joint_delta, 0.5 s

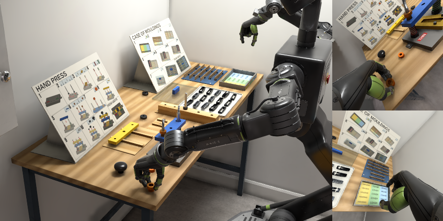R joints 117 98 -84 129 79 -93 48, 342 -419 232, 0 1 -100, 94 -34 0, 27, tips 15 18 125, 15 75 126, 7 44 74, -10 40 66, -21 39 60. L joints 61 105 -85 91 126 -37 -48, 341 578 25, 1 0 -100, -97 25 -1, 21, tips 15 -28 124, 24 -64 125, 6 -64 125, -10 -40 62, -22 -40 56. Torso joints 340. Base. Camera -184 1580 828, 39 -81 -43, -90 -44 2

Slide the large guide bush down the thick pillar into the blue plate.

R500500500500500500500501t501500500i500500500m499500499r500500499l501500499 L500504508502497492505485t501491498i499504499m500504498r500499496l500499496 B500500500
